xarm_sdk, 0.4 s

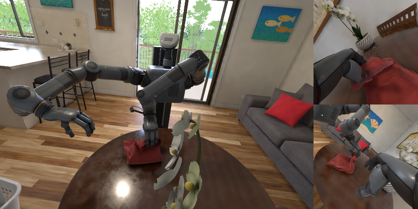R 549 -430 946, 3 35 -94, 7 93 35, 72, tips 16 3 123, 28 91 124, 6 91 124, -17 91 121. L 499 -148 835, 30 3 -95, -95 -11 -31, 2, tips 18 -43 121, 25 -62 125, 6 -61 125, -13 -55 121. Camera 1040 -213 1327, -88 15 -45, 12 99 9
right.set_servo_cartesian([548.9, -430.1, 945.8, 159.5, 0.2, 175.6])
right.set_gripper_position(635)
right.move_thumb(16.4, 2.6, 123.4)
right.move_index(27.6, 90.5, 124.3)
right.move_middle(5.6, 91.0, 124.3)
right.move_ring(-16.6, 91.2, 121.1)
left.set_servo_cartesian([498.6, -147.8, 834.7, -162.2, -0.1, -83.1])
left.set_gripper_position(17)
left.move_thumb(17.9, -43.2, 120.6)
left.move_index(24.9, -62.2, 124.8)
left.move_middle(5.6, -60.9, 124.7)
left.move_ring(-13.3, -55.2, 121.0)

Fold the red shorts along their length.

right.set_servo_cartesian([548.7, -430.4, 946.3, 159.5, 0.2, 175.6])
right.move_thumb(16.5, 2.3, 123.4)
right.move_index(27.3, 89.9, 124.2)
right.move_middle(5.6, 90.5, 124.3)
right.move_ring(-16.4, 90.8, 121.1)
left.set_servo_cartesian([480.4, -150.1, 820.4, -159.4, -0.2, -83.0])
left.set_gripper_position(0)
left.move_thumb(21.0, -65.5, 109.3)
left.move_index(22.9, -41.7, 116.8)
left.move_middle(5.6, -51.4, 120.4)
left.move_ring(-13.4, -55.6, 120.9)
